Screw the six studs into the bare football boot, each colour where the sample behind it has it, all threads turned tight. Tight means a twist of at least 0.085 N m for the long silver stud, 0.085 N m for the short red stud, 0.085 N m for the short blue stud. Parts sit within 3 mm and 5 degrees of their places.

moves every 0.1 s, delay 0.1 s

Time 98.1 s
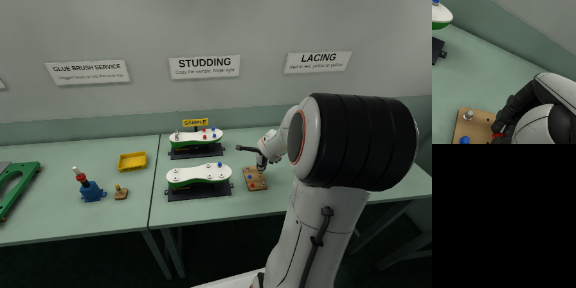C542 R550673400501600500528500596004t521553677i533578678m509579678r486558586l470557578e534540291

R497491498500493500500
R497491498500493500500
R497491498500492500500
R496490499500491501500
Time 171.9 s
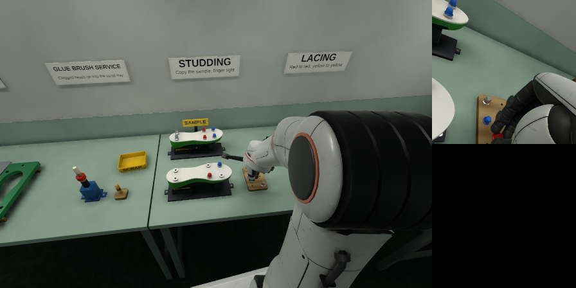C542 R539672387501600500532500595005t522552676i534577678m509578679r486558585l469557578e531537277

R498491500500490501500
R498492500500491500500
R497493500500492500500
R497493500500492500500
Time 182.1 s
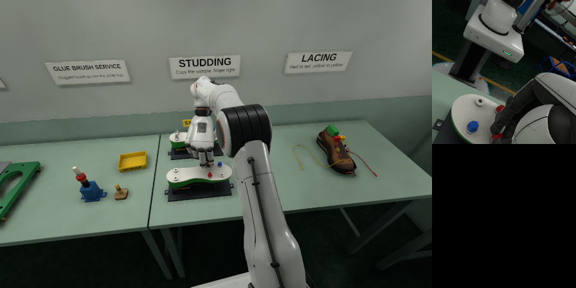C542 R491657394502600500478500402004t520552676i534576678m508578679r486561579l468560572e515567331

Rt501499500i500502500m500502500
Rt501498500i500503500m500502500
R500499499t501497500i500505500m500503500
Rt501492499i501513500m500510499r500499502l500499502
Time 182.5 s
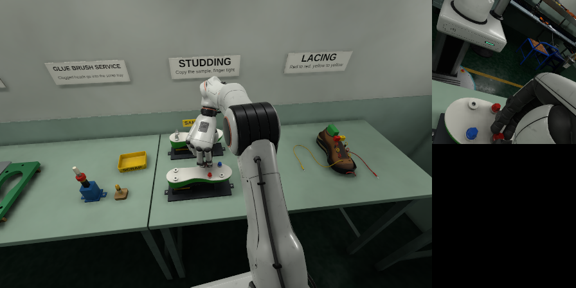C542 R491657394501600499468500405008t520550677i534578678m508580679r486561579l468560572e517566330

Rt501494500i500510500r500497509l501496505
Rt501498500i499506500m501505499r500498506l501497508
R499499499i499500500r500498509l501499504
Rm501499500r500499507l502498504
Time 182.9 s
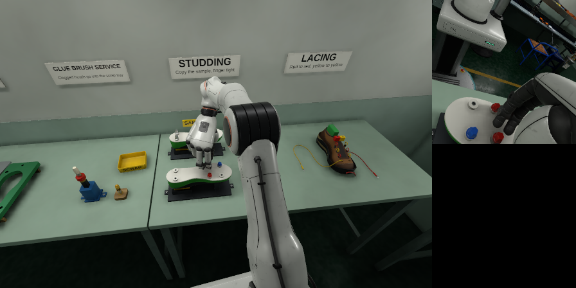C542 R491657394500600500468500405023t521544676i534589678m509589678r486559586l469556578e517566330

Rl501498504
hold
Rr500500502l500500502
R501499499500498500500l501501502
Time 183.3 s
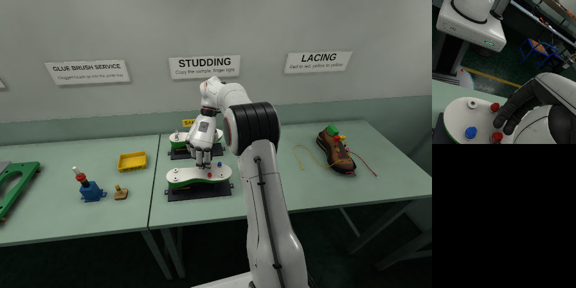C542 R490657394500600500468500405022t521545676i534588678m509588678r486558593l470554583e516566330

R501499499500489500500
R500499499500477500500l500501501
R500500499500464500500
R500500499500456500500
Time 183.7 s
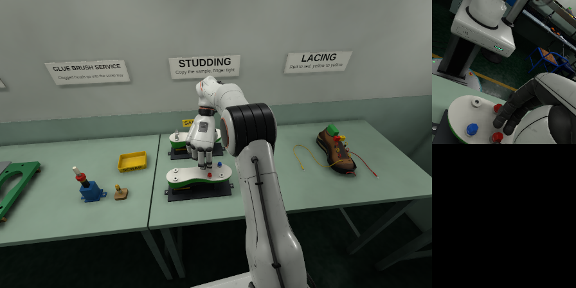C542 R490657394499600500492500400022t521545676i534588678m509588678r486557594l470555584e512568331

R500500499500450499500
R500499499500448498500
R500499498500446498500
R500499498500446498500
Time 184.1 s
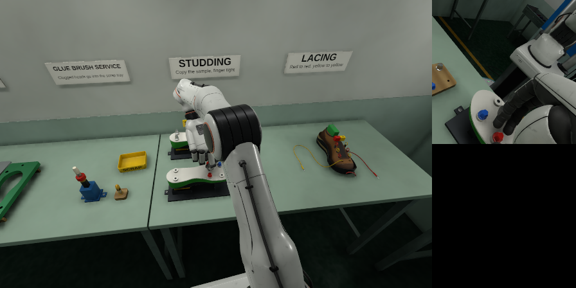C542 R490657394499600500562501422022t521545676i534588678m509588678r486557594l469556584e504563324

R500499499500447499500
R500499499500447499500
R501498499501446499500
R500498498501446500500
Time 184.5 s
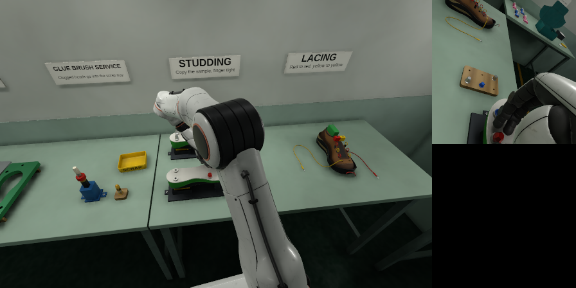C542 R491658394500600499600500491022t521545676i534588678m509588678r486557594l469556584e506551308

R500498498501448500500
R501499498501448500500
R501499498501449500500
R501499497501450500500
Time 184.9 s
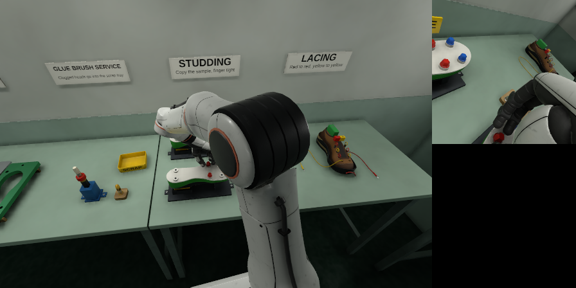C542 R491658395500600499577501564022t521545676i534588678m509588678r486557594l469556584e516542291

R501498497501455501500
R501498498501463501500
R501499499501467501500
R501499499501471501500
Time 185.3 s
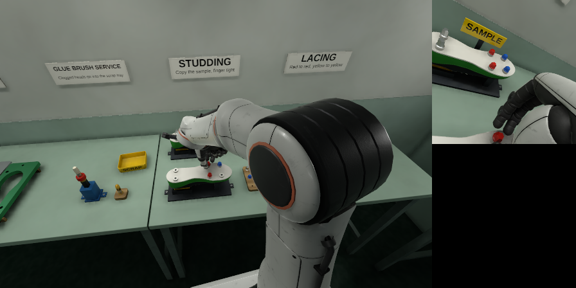C542 R490658394501600499524501597022t521545676i534588678m509588678r486557594l469556584e524538281

R502498499501478501500
R502498499501482501500
R501499499501484501500
R501499500500486501500
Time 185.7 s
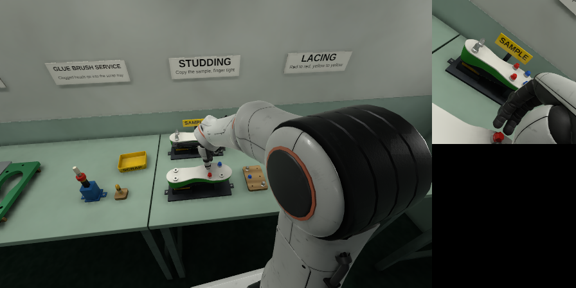C542 R490658394501600500490501599022t521545676i534588678m509588678r486557594l469556584e526538279

R501499500500488501500
R501500500500488501500
R501500499500487501500
R501499500500487501500
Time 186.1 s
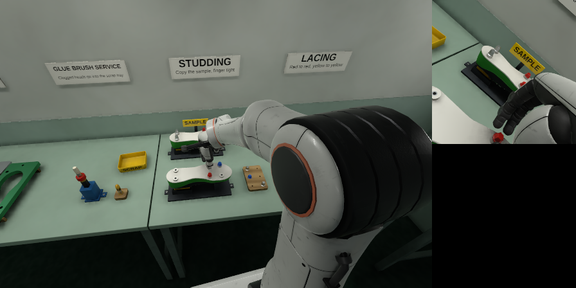C542 R490658394501600499471501596022t521545676i534588678m509588678r486557594l469556584e527538280

R501499500500487500500
R501499499500486500500
R501500499500483501500
R501499500500481501500
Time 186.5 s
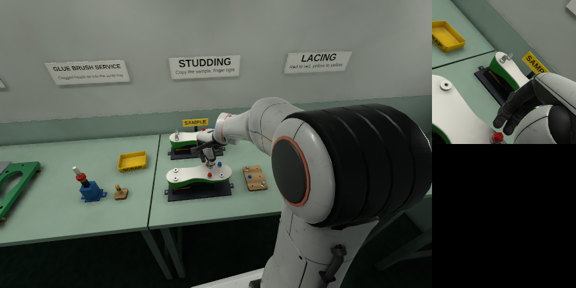C542 R490658394501600500451501587022t521545676i534588678m509588678r486557594l469556584e528538283

R501499500500478500500
R501499499500474500500
R501499500499471501500
R501500500499464501500
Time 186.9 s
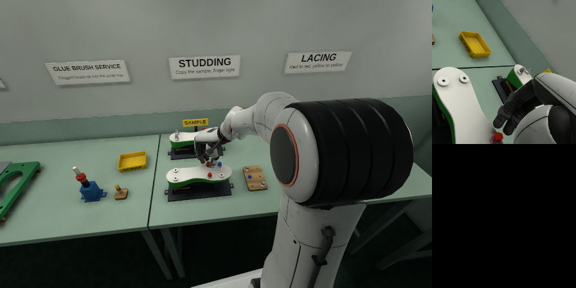C542 R490657394501600501423500564022t521545676i534588678m509588678r486557594l469556584e528540290

R501500499499457500500
R502500499499453500500t500504500i500496500m500496500
R502501500498451500500
R502501500498458500500t500504500i500495500m500495500
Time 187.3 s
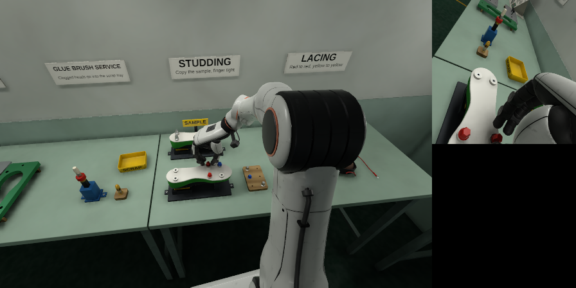C542 R490657394500600502400500505018t521547676i534586678m509586678r486557594l469556584e528547308

R501501499498469500500t500504500i500495500m500495500
R501500498498482499500i500495500m500495500
R501500499498493499500t500504500i500495500m500495500
R501500499t500498500i500495500m500495500
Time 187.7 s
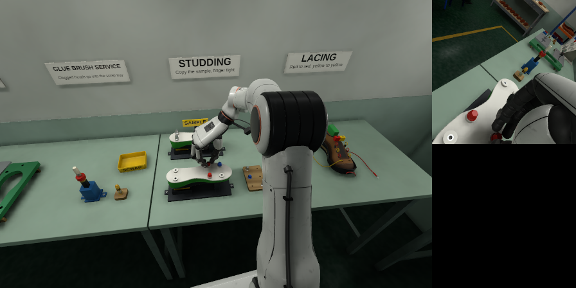C542 R490657394500600501406500466008t521551677i534580678m509580678r486557594l469556584e527552316

Ri500501500m500495500
Rt500501500i500498500m499500500
R502501499500506500500t500507499i499497499m499499499r500500498l501500499
R502501498500517500500t501511497i499494498m499497498r500500496l501501496
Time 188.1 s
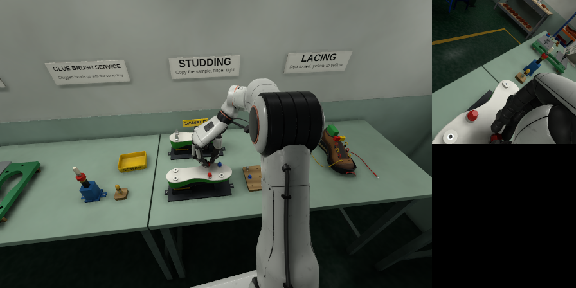C542 R490657394500600500406500466007t521550677i534579679m509577678r486557594l469556584e527552316

R501500498500531500500t501512496i498494497m500495497r500500496
R500499498501543499500t502511497m500494497r500500496l501501496
R500499498501549499500r500500496l501501497
R500499497501548500500r500500496l501501497
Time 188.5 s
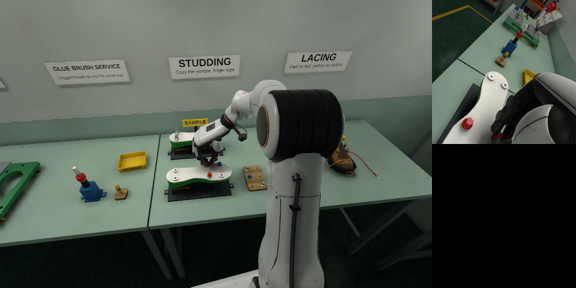C542 R490657394501600499401501517004t521552676i534578678m509578678r486557589l470557580e528544301

R501499497502544500500r500501496l500501497
R500499497502536500500r500501496l500501497
R500499498501530500500
R500500498501525500500r499501496l500501497
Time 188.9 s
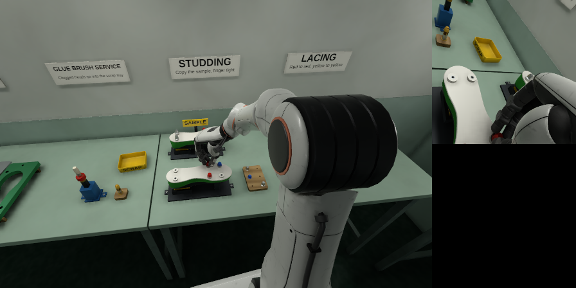C542 R490658394500600499429501570004t521552676i534578678m509578678r486558584l470558576e528539287

R500500498501522499500
R500500498501519499500
R500500499501517500500i499493498m500493497r500502498l500500499
R500500499500514500500
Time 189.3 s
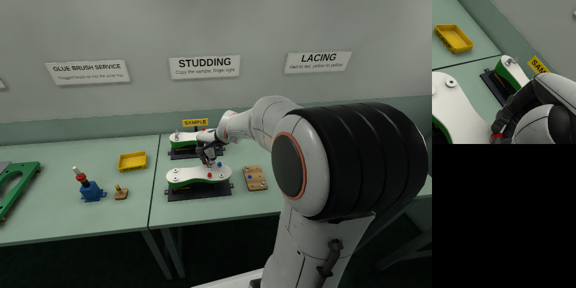C542 R491658394500600500454500589004t521553676i534578678m509578678r486559581l469559573e527538281

R499499499500513500500
R499500499500513500500
R499500499500513500500
R500500498500512500500
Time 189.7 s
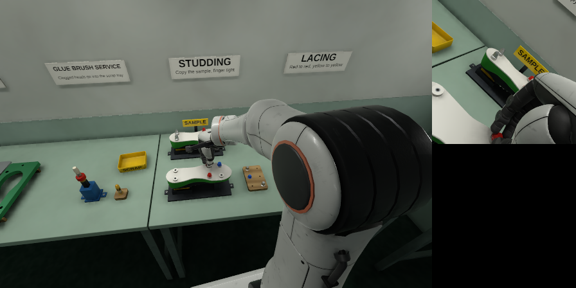C542 R490658394500600499473501596004t521552676i534577678m509578678r486560580l469559573e527538280

R499500498500512500500
R499500499500514500500
R499500499500516500500m500494497r499501499
R499500499500518499500
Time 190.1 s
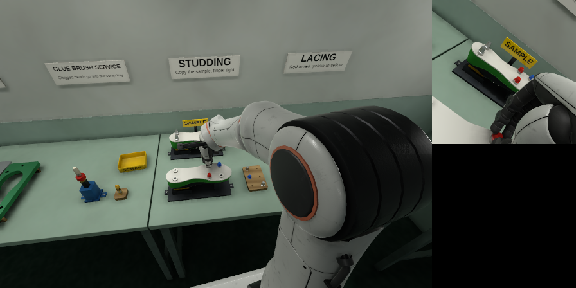C542 R491658394500600500494500600004t521552676i534577678m509578678r486560580l469559573e526538279

R499500499500521499500
R499500500500528500500
R499500500500534500500
R499500500500539500500
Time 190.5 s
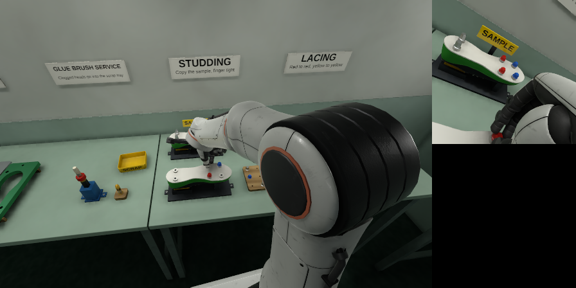C542 R491658394500600500531500595004t521552676i534577678m509578678r485561580l469559572e522539283

R499500500500544500500
R499500501500548500500
R500500501499549499500
R500500501499550499500
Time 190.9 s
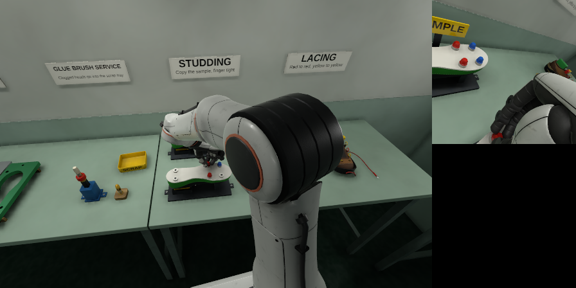C542 R491658394500600501584500555004t521552676i534577678m509578678r485561580l469559572e512544297

R500500500499552500500
R501500500499554500500
R501500500499554500500
R501500500500554501500
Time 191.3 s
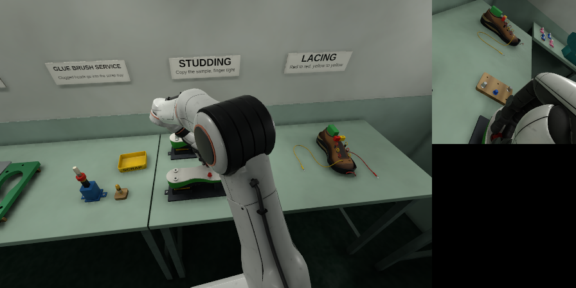C542 R490657394501600500598499479004t521552676i534577678m509578678r485561580l469559572e503556315

R502500500500553501500
R502500500500554501500
R502500500500553501500
R502500500500553501500
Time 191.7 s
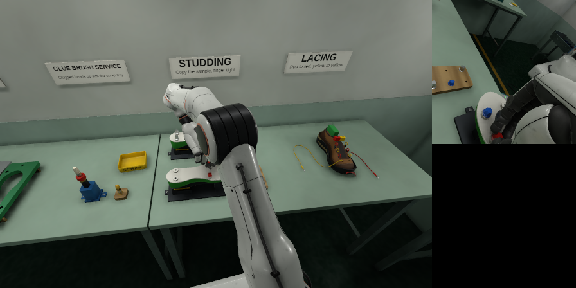C542 R490657394501600501554500416004t521552676i534577678m509578678r485561580l469559572e506567328

R503500500500552501500
R503499499500547501500t501508498i499496499m500496499
R503499499500536502500t500502500i500499500m500499500
R503500499501525502500t500499500i500501500m500501500
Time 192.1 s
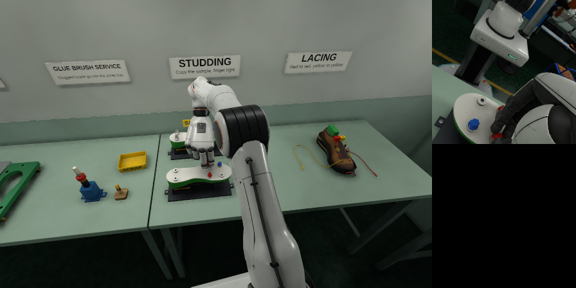C542 R490657394501600499483500401005t521552677i534577678m509578678r485561580l469559572e515567331

R502500499501512501500t501499500i500502500m500501500
Rt501498500i500503500m500502500
Rt501498500i500503500m500503500
Rt501494500i500508500m500508500r500499502l500499502
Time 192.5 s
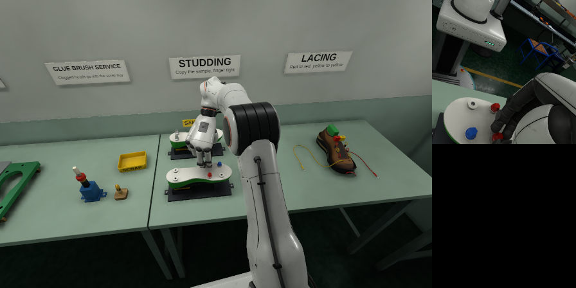C542 R490658394500600500468500405009t520549677i535580678m509580678r485561579l469559572e517566330

R501499499500501500500t501494500i499508500m500508500r501496505l501497504
Rt501497500r500497509l501497508
Rr500499505l501499505
R500498499500493500500r500500503l501500503
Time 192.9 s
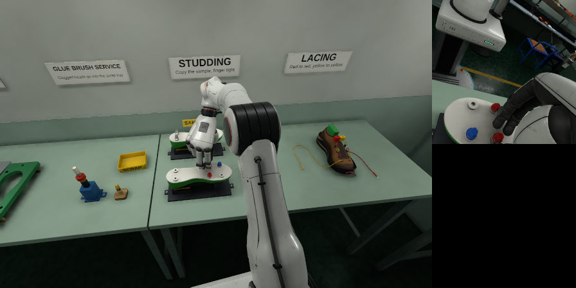C542 R491658394500600500467500405022t521544677i534588678m509588678r486557587l469556578e517566330

R500497499500482500500r500500503l501500502
R500497499500470500500
R500498499500459500500r500500503l500500502
R499498500500452499500r500500503l500500503
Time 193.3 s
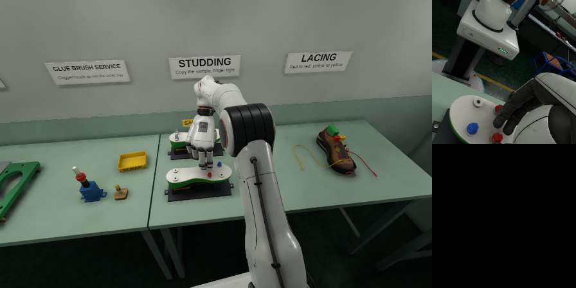C542 R491657394499600500500500400022t522545677i534588678m509588678r486558590l470556581e511568330

R499499499500449499500r500500503
R499499498500447498500
R500499498500446498500l501500501
R500499499500446498500
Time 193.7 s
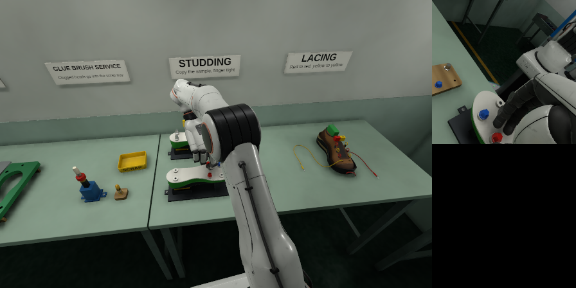C542 R490657394499600500570501428022t522545677i534588678m509588678r486558593l469556584e504562322

R501499499500446499500r500499501
R500498499500446499500
R500498498501447499500
R500499498501447499500
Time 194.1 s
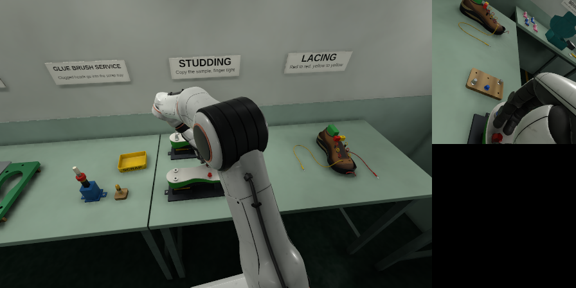C542 R490657395500600499600500501022t522545677i534588678m509588678r486557594l470556584e507550306

R501498498501447500500
R501498498501449500500
R501499498501451501500
R501499498501453501500
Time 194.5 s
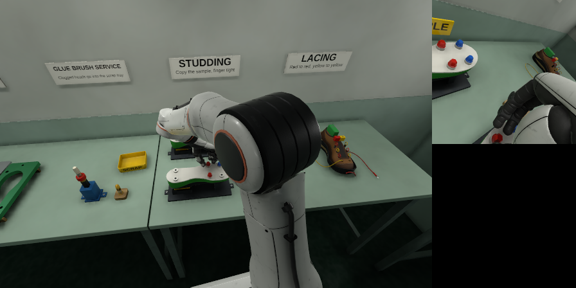C542 R490657395501600499570500572022t522545677i534588678m509588678r486557594l470556584e518541289

R501498498501460501500
R501498497501465501500
R501499498501468501500
R501499499501474501500
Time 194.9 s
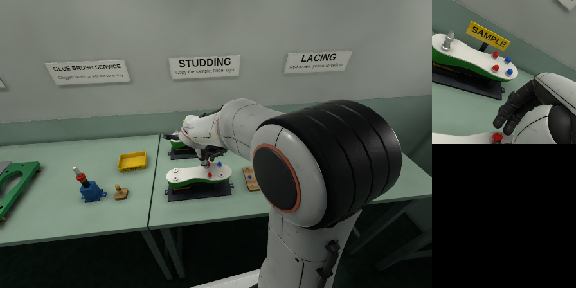C542 R490657394501600499518501598022t522545677i534588678m509588678r486557594l470556584e525538280

R501498500501480501500
R501499499501483501500
R501499499501485501500
R502499500500486501500
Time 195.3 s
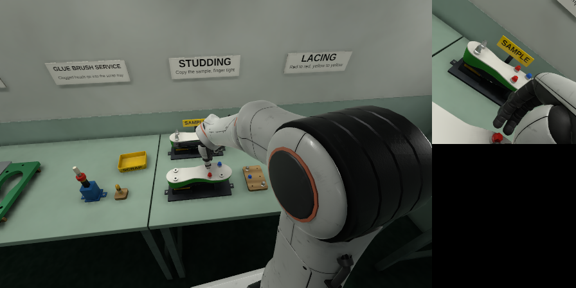C542 R490657394501600500487500599022t522545677i534588678m509588678r486557594l470556584e526538279

R501499500500487501500
R501499500500487501500
R501499499500487500500
R501499500500487500500
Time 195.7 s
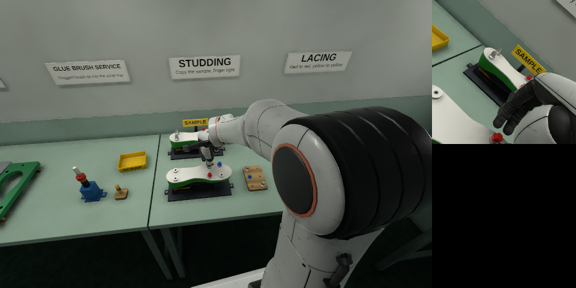C542 R490657394501600500467500594022t522545677i534588678m509588678r486557594l470556584e527538280

R501500500500486501500
R501500499499484501500
R501499499500482500500
R500499500500479500500
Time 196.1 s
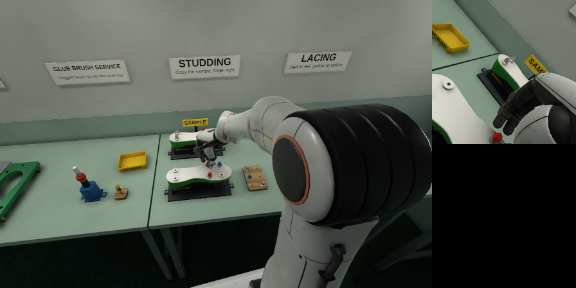C542 R490657394501600500447501585022t522545677i534588678m509588678r486557594l470556584e528538283

R501500500500474501500
R501499500500470501500
R501499499499465501500
R501500499499459500500
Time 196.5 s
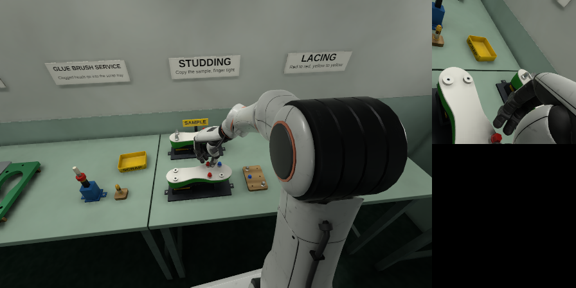C542 R490656394501600501417500556022t522545677i534588678m509588678r486557594l470556584e528541293

R502501500499454500500
R502502500498451500500
R502503500498454500500t500505500i500495500m500494500
R502503499498465500500t500506500
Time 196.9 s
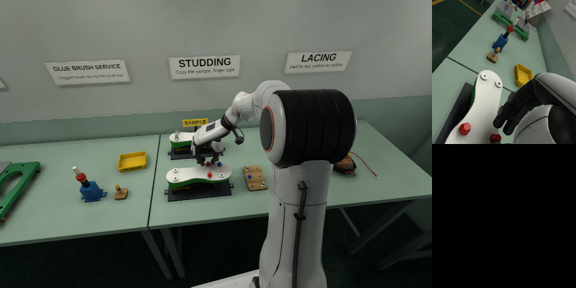C542 R490657394500600502400500490022t522545677i534588678m509588678r486557594l470556584e528549311

R502502498498478499500t500506500i500494500m500494500
R501501498498490499500t500505500i500494500m500494500
Rt500505500i500494500m500494500
Rt500500499i500494500m500494500
